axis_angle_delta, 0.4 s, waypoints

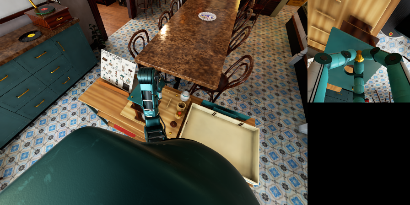R 394 273 381, 2 2 -100, -99 -15 -2, 12, tips 0 -14 151, 13 7 151, -12 7 151. Base. Head 38 59. Camera 84 42 934, 41 32 -85, 62 -79 0

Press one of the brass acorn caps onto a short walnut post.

position: -5.6 8.3 0.3; rotation: -0.13 0.10 0.99 6.0; gripper: 1.6; thumb: 0.0 2.5 -1.5; index: -3.0 -1.7 -2.3; middle: 3.0 -1.8 -2.4
base: 0.0 0.0 0.0
